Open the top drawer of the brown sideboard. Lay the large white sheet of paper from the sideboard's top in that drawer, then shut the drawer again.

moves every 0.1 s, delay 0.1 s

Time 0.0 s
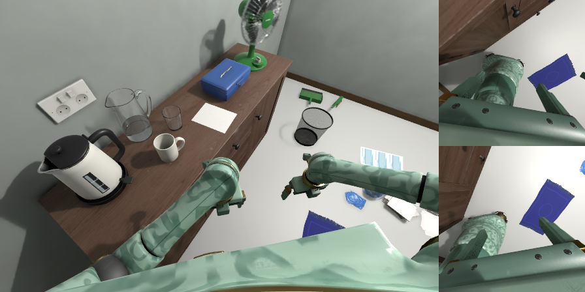C555 R577674317501600500598499519110e619578275 L501647296500600501598500519110e448609248

hold
R500502500 L500502500
R500507499e500508499 L500507500e500507500
R500514499e501516499 L500514499e500516500
R500520500e501521500 L500520499e500522500
R500524500e499524500 L500524500e499523501
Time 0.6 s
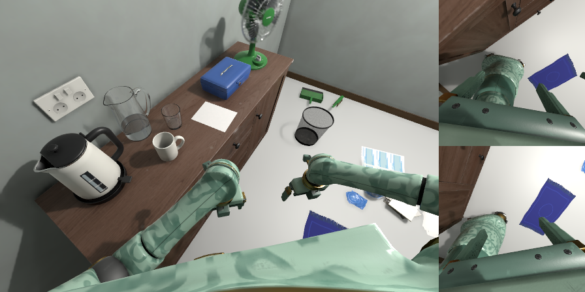C555 R578675315501600500598499519110e619579273 L501647294500600501598500519110e448609247

R500525499e499524500 L500525500e498522502
R500523499e500522501 L500523500e499522501
R500520500500500500500e501521502 L500520500e500522501
R500520500e500521501 L500520500e500522501
R500521500e500521501 L499521500e500522501
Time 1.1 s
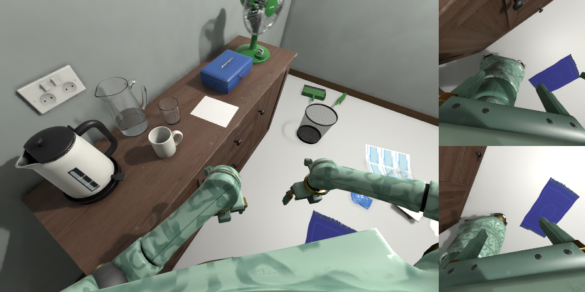C555 R578676312501600499598499519110e620579270 L502649291500600501598500519110e448610244

R500520500e501520502 L500520500e500522501
R500519500e501519502 L500519500e501522501
R500519500e501520502 L500519500e501522501
R500518500e502519502 L500519499e501522501
R499518500e502519502 L500518499e501522500
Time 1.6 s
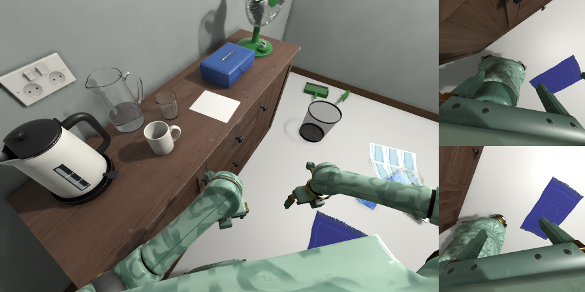C555 R579676308501600499598499519110e621579267 L503648287500600501598500519110e449611241

R500515500e503517502 L500515500e503522500
R500509500e503512501 L500509500e504517499
R500503500e502506500
hold
hold
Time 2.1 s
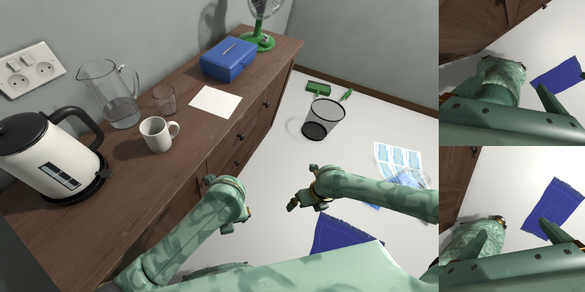C555 R580673305501600500598499519110e623577265 L503646284500600501598500519110e451611237

hold
hold
R496499506501502502500 L500500500
R492497512502504505500
R487495521502507509500
R482494528502509513500
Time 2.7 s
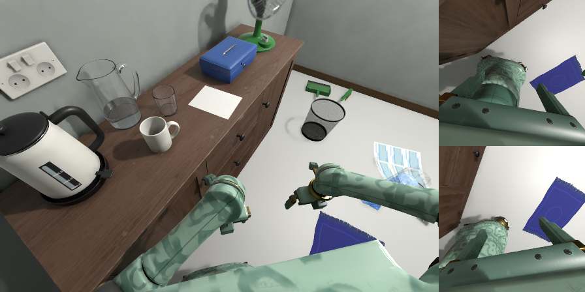C555 R577673309496600501599504515110e622578266 L503646284500600501598500519110e451611238

R480492531503510514500
R480492532503511514500
R480491533503511514500
R481491532503511514500
R481491533504511514500
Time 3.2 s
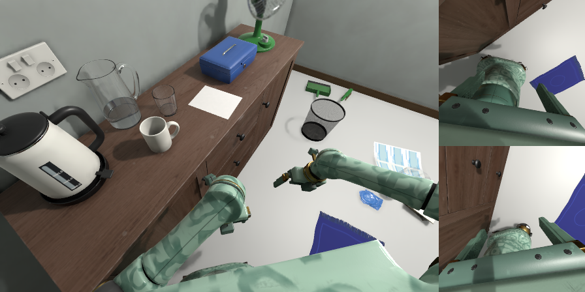C555 R566669326471595509595530496110e618581270 L503646284500600501598500519110e451611237

R481491533504510514500
R480491533503510514500
R480491533503511515500
R481491533504511515500
R482490533504511514500
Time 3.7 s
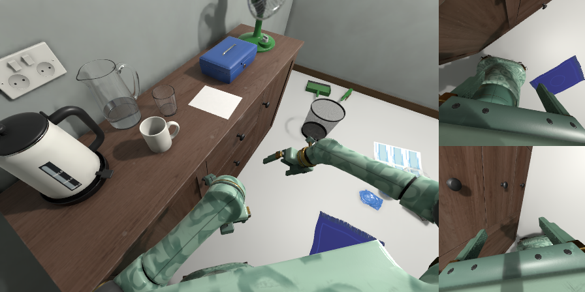C555 R555664344449583523581555480110e610587273 L503646284500600501598500519110e451611237

R482490533503511514500
R482491532503511514500
R482490533504511513500
R483490531503510513500
R487492524502508510500
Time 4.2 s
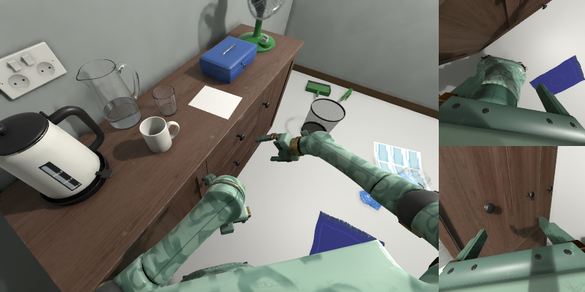C555 R545659363436566539558575469110e598594278 L503646284500600501598500519110e451611237

R492495516502505506500
R496497508502503503500
hold
R500500499500500500500
hold
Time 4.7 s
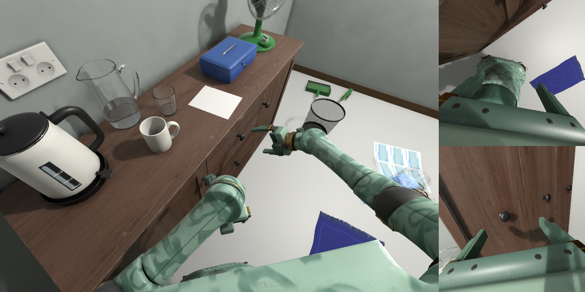C555 R542657368433559545549581467110e595596280 L503646284500600501598500519110e451611237

hold
R494501504500500500460
R486504508500500500460
R477508514500500500460
R471510518501501500477
R474511517
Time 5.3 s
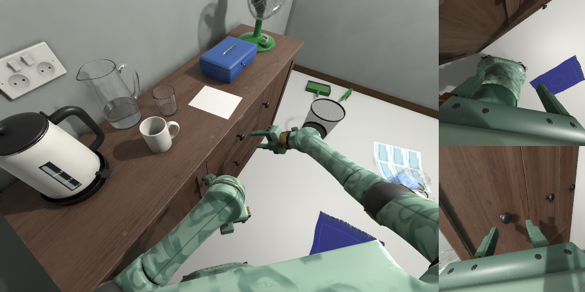C555 R535660373433559545549581467047e584597286 L503646284500600501598500519110e451611237

R481511513
R487510510
R489509508
R492507506
R495504504
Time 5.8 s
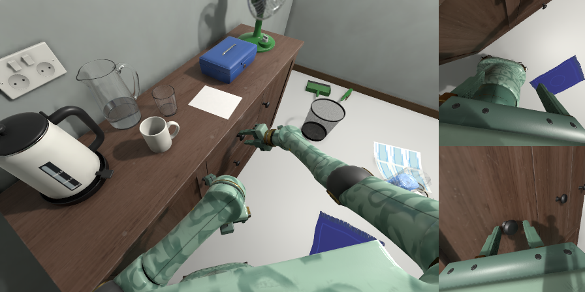C555 R525666379433559545549581467047e569594294 L503646284500600501598500519110e451611237

R497503503
R497502502499500500460
R497502501499500499460
R498502501499500499462
hold
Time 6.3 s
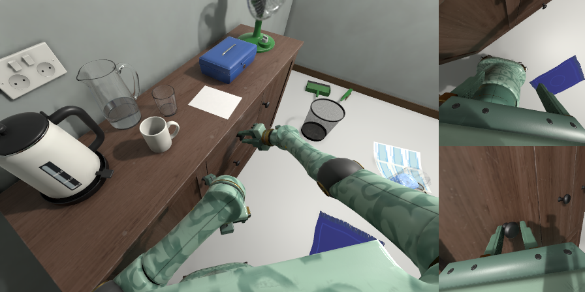C555 R525666380433558545548581468035e567593296 L503646285500600501598500519110e451611238

hold
R501503499
R504502496
R510502492
R517502486
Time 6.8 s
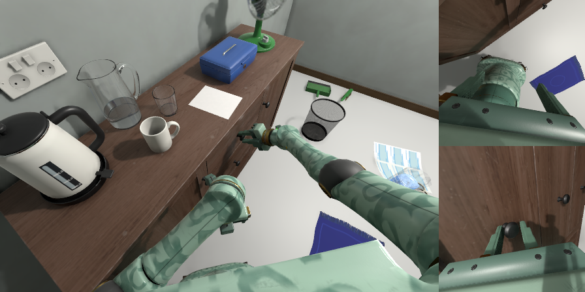C555 R525666379433559545549581467035e570594293 L504646284500600501598500519110e451611237

R527502479
R533502475
R534502474
R533502475
R531502476 L499500500
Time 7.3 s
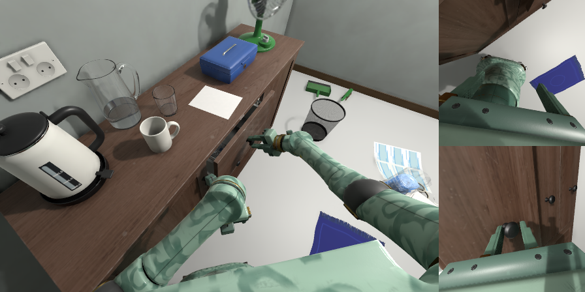C555 R539666370433559546549581467035e586599281 L504646284500600501598500519110e451611237

R531502476
R531502475
R532502475
R532502475
R532503475e522494481
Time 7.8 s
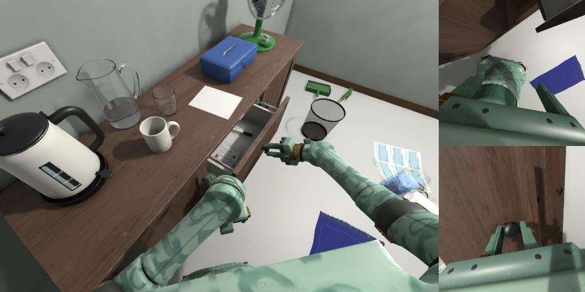C555 R554666360433558546549581467035e597599271 L503646284500600501598500519110e451611237

R532503474e521494481
R532503474
R532503474
R532503475
R532503475
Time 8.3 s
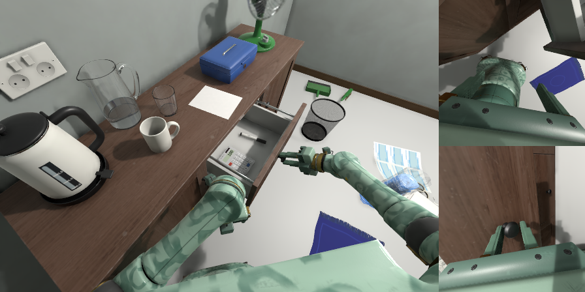C555 R570666350433558547548582468035e607596262 L503646284500600501598500519110e451611237

R530503476
R526503478
R521504482
R515504486
R511504489
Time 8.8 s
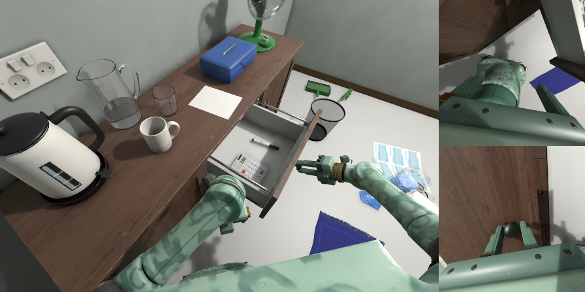C555 R582666342433557547548582468035e611594256 L503646284500600501598500519110e451611238

R507504491
hold
hold
R502502496498499499510
R501500498
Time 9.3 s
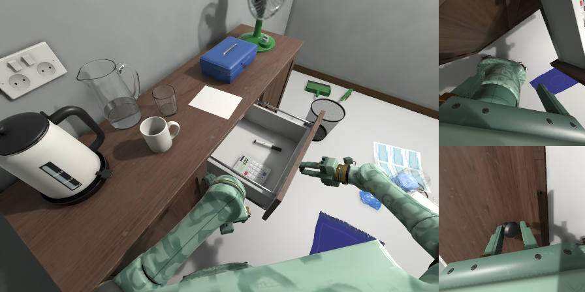C555 R583666341433558546548582468037e611594256 L503646284500600501598500519110e451611238

R504493499
R508489494
R513479489
R515468488
R506459495499500499503
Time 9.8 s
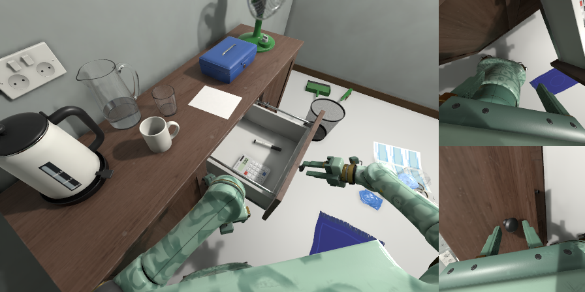C555 R588659337433559545549581467045e619587251 L503646284500600501598500520110e450611238

R495452502498500498500
R488450505498500498500e528457503
R486451506498500498500e524456509
R481455510498500498500
R474460515498499498500
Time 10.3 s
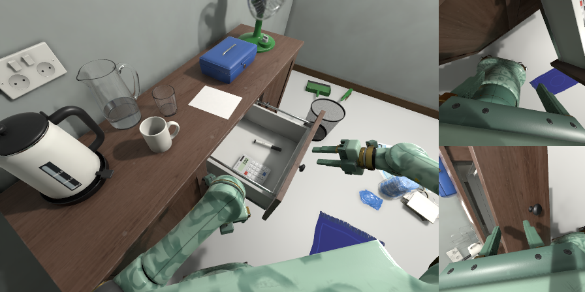C555 R584633340436563544552577464048e632565253 L503646284500600501598500519110e451611238

R467471521498499498500
R462482525499500498500
R459492528499500498500
R458499529499500499540
R457502530500500499540
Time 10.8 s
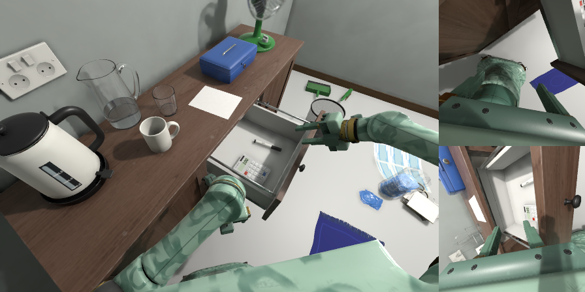C555 R564623353439567541556574462048e626569269 L503646284500600501598500519110e451611238

R457502529500500498540
R457502529499500498526
R457503529
R458504529499500499500
R459503527499501498500
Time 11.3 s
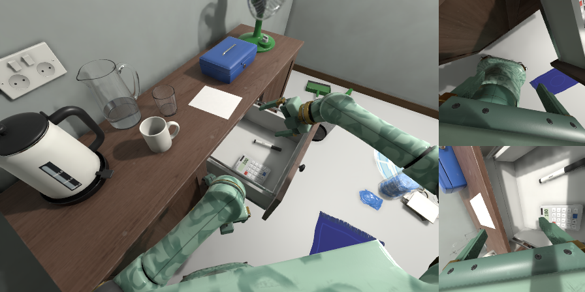C555 R540625369440569540558572461110e607581286 L503646284500600501598500519110e451611238

R468502521
R479502513
R491501506500500500500
hold
hold
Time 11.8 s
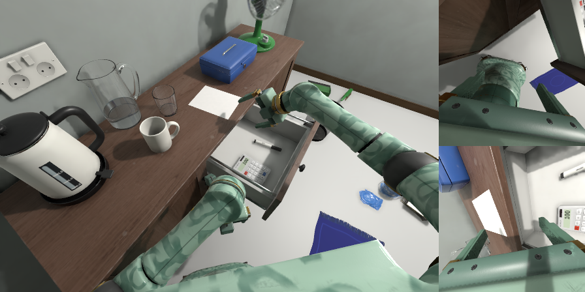C555 R528626377441571540559571460110e597583293 L503646284500600501598500519110e451611238

hold
R496502502
R491506506
R485510511
R481513514
R479515516
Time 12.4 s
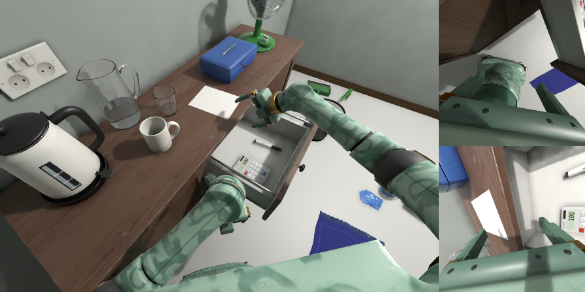C555 R523629381441571539559571460110e589584297 L503646284500600501598500519110e451611238

R479515516
R481514515
R484514512
R489512508
R495510504
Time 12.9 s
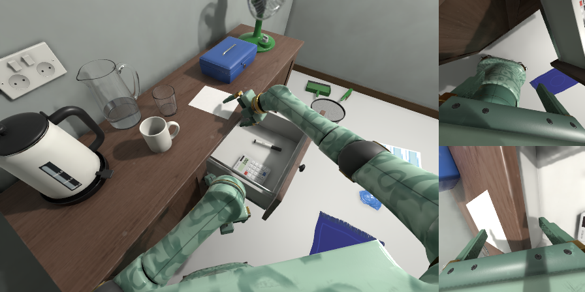C555 R513638388441571539559571460110e574585302 L503646284500600501598500519110e451611238

R498507502
R499504501
R500504500
hold
hold
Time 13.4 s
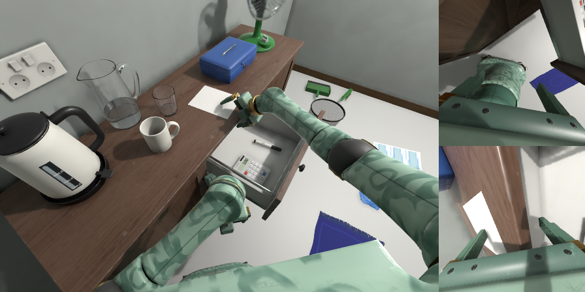C555 R512640389441570540558572461110e572585303 L503646285500600501598500519110e451611238

R504504496500500499500
R508504493501500500500
R515504489501500502500
R519504486501500503500
R521504485502500503500
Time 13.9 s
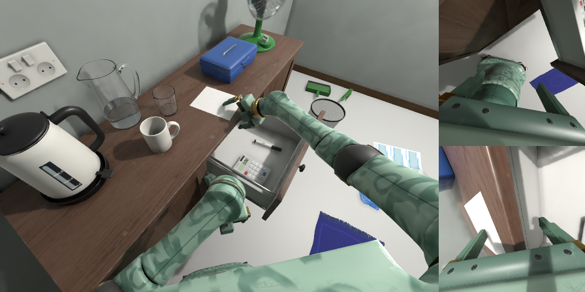C555 R516640386438567542555574463110e579588298 L503646284500600501598500519110e451611238

R522504485503500504500
R522504485503499504500
R521504486502499503500
R516504488501500502500
R510501492501500502500
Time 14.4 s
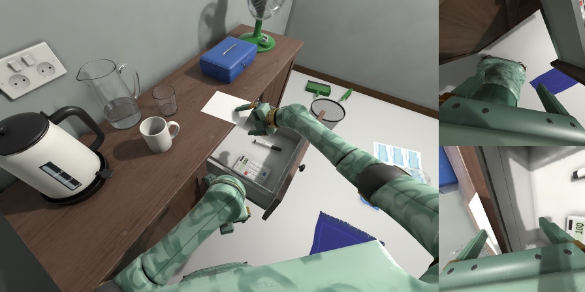C555 R526641379433559545549581467110e589592289 L503646284500600501598500519110e451611238

R503488497504500506500
R497474501507500510484
R495468503507500510500
R495471503506500509500
R497483502504499506500
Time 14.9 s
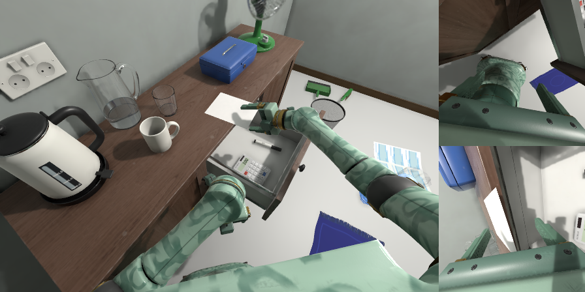C555 R526630379426545550537589475094e592594285 L503646284500600501598500519110e451611238

R499495500
hold
R500500499500500500460
R500500499500501500460
R500499500500501500460
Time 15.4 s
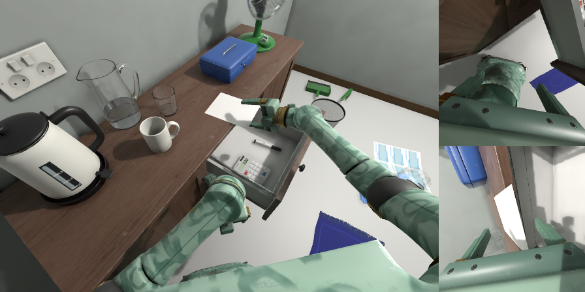C555 R526628379424541551534591477067e592594284 L503646284500600501598500519110e451611238

R499499500500500500460
R499500500500499500460
R500500499500500500486
R501499499
R505499495499500499500
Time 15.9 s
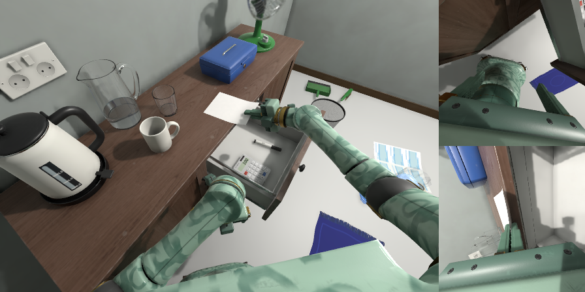C555 R526628379425541551534591477002e592594284 L503646284500600501598500519110e451611238

R511499491498499497500
R520499485497500495500
R527499481496500494500
R531499478496499494500
R531498478495499494500
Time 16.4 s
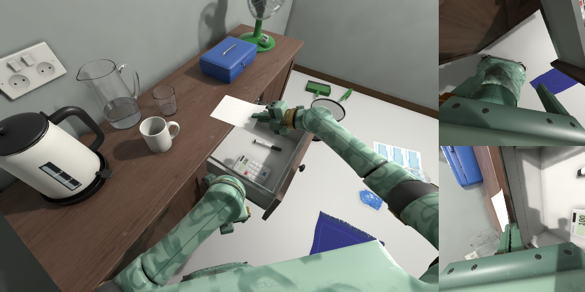C555 R536627373428549549541587473002e605589279 L503646284500600501598500519110e451611238

R531498478495500493500
R531499478495500493500
R531499478495500493500
R530498479495500493500
R523498483496500495500
